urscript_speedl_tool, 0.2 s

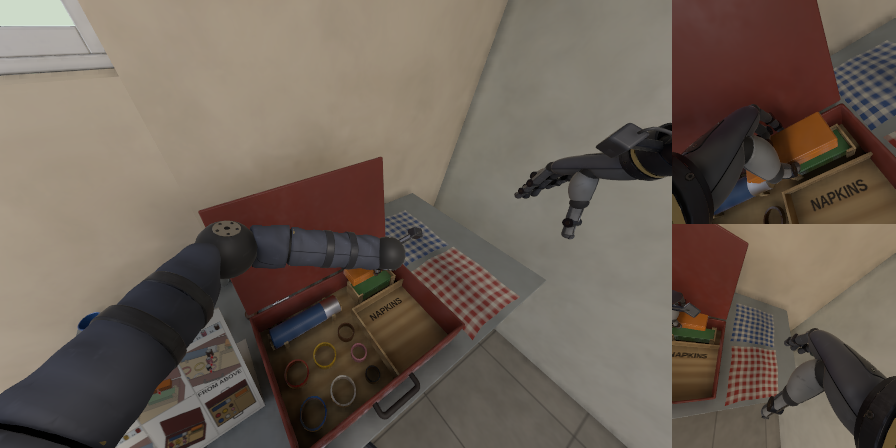R 394 265 334, 0 100 0, -5 0 100, 96, tips 15 -12 123, 21 106 124, 4 106 125, -13 107 122, -28 104 102. L 100 553 432, 16 98 10, 51 1 -86, 33, tips 16 -14 124, 15 -79 125, 6 -45 63, -10 -43 56, -22 -42 51. Base. Head -3 42. Camera 733, 0 67 75, 100 0 0

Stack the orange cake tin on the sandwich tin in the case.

speedl(in_tool([0.000, 0.000, 0.000, 0.00, 0.00, 0.00]), a=5) # right
rq_move(0) # right
set_thumb([0.000, 0.000, 0.000]) # right
set_index([0.000, 0.000, 0.000]) # right
set_middle([0.000, 0.000, 0.000]) # right
set_ring([0.000, 0.000, 0.000]) # right
set_little([0.000, 0.000, 0.000]) # right
speedl(in_tool([0.061, -0.006, 0.126, 0.07, 0.08, -0.06]), a=5) # left
rq_move(208) # left
set_thumb([0.000, 0.000, 0.000]) # left
set_index([0.000, 0.000, 0.000]) # left
set_middle([0.000, 0.000, 0.000]) # left
set_ring([0.000, 0.000, 0.000]) # left
set_little([0.000, 0.000, 0.000]) # left
set_base([0.000, 0.000, 0.00])
set_head([0.00, 0.00])
